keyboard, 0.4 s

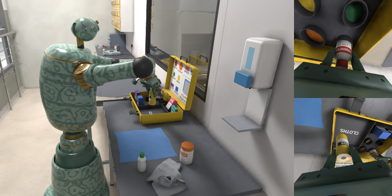R 47 473 1220, 27 94 23, -64 0 77, 41. L 115 601 1558, 42 90 12, -27 0 96, 47. Base. Camera 663, 1 38 93, 100 -3 0

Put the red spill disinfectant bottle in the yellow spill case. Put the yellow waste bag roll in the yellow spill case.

R> x6 L> f1 s1 z11
